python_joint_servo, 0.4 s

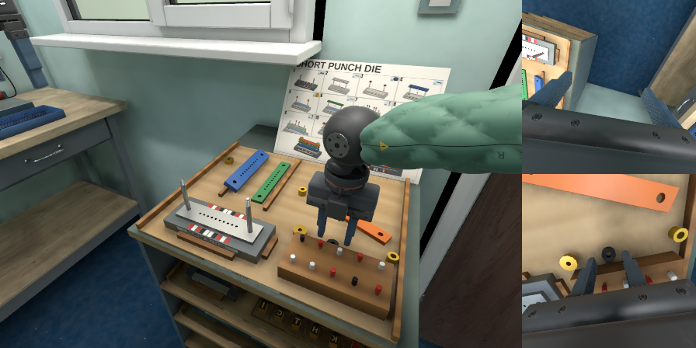R joints 123 41 -125 116 -72 69 69, 687 -161 45, 0 0 -100, -8 -100 0, 40. L joints -8 128 26 114 130 -87 34, 589 404 324, 0 0 -100, 0 100 0, 110. Torso joints 473. Base. Camera 309 -170 431, 76 32 -56, 37 -93 -3
right.servo_j([2.155, 0.709, -2.184, 2.019, -1.254, 1.209, 1.202])
right.gripper.move(0.040)
left.servo_j([-0.139, 2.228, 0.449, 1.987, 2.263, -1.518, 0.599])
left.gripper.move(0.110)
torso.move(0.473)
base.move(0.000, 0.000, 0.000)

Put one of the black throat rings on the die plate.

right.servo_j([2.129, 0.705, -2.193, 2.023, -1.282, 1.187, 1.213])
